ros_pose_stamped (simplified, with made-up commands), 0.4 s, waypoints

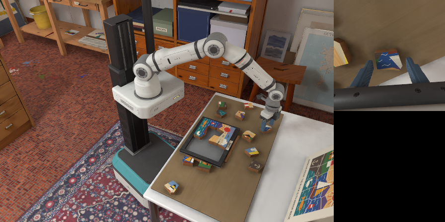R 648 321 49, 0 0 -100, 10 100 0, 63. Base. Camera 1089 -761 1078, -58 50 -65, 68 73 -4
pose: {position: {x: 0.6485, y: 0.3205, z: 0.0486}, orientation: {x: -0.049, y: -0.999, z: 0.001, w: 0.001}}
gripper: {position: 0.0634}
base: {forward: 0.0000, left: 0.0000, turn_left: 0.000}

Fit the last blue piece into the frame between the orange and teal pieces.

pose: {position: {x: 0.6481, y: 0.3204, z: 0.0390}, orientation: {x: -0.049, y: -0.999, z: 0.000, w: 0.000}}
